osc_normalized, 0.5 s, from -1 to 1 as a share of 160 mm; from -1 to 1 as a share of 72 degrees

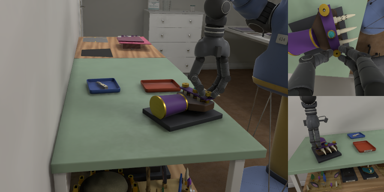R 720 92 923, 0 0 -100, -95 32 0, 13, tips 0 -19 176, 15 16 178, -15 17 178. Camera 1366 749 1225, -49 -80 -34, -86 51 3

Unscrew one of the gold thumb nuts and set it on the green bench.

[-0.003, 0.018, 0.002, -0.001, 0.002, 0.769, 1.00, 0.000, 0.000, 0.000, 0.000, 0.000, 0.000, 0.000, 0.000, 0.000]
